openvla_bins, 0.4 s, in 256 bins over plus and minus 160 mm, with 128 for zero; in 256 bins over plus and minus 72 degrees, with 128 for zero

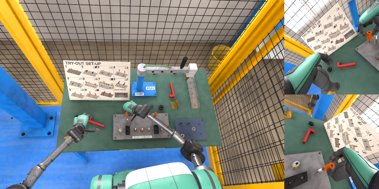R -95 123 1314, -10 43 90, -74 -63 22, 14, tips 15 32 124, 24 60 125, 6 61 125, -10 43 56, -22 42 51. L -323 182 1184, -7 43 90, 5 90 -43, 68, tips 15 -6 124, 24 -88 125, 6 -89 125, -10 -40 66, -22 -39 60. Base. Camera 1336, 8 -44 -89

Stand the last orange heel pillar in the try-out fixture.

127 138 148 128 128 128 0 128 126 129 128 128 128 128 129 129 128 128 128 128 128 128 128 128 128 128 128 128 182 128 128 128 128 128 128 128 128 128 128 128 128 128 128 128 128 128 128
